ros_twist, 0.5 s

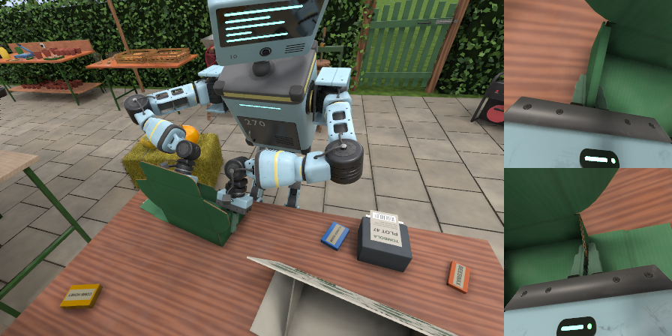R 544 -200 48, 71 -1 -71, -2 -100 0, 5. L 543 32 24, 45 -4 -89, -7 -100 0, 9. Base. Camera 941 347 657, -70 -37 -62, -41 91 -9

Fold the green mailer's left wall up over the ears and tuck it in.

right_twist: {linear: {x: -0.008, y: -0.006, z: 0.102}, angular: {x: 0.00, y: 0.03, z: 0.00}}
right_gripper: {position: 0.011}
left_twist: {linear: {x: 0.000, y: -0.001, z: -0.002}, angular: {x: -0.01, y: 0.02, z: 0.00}}
left_gripper: {position: 0.002}
cmd_vel: {linear: {x: 0.000, y: 0.000}, angular: {z: 0.000}}
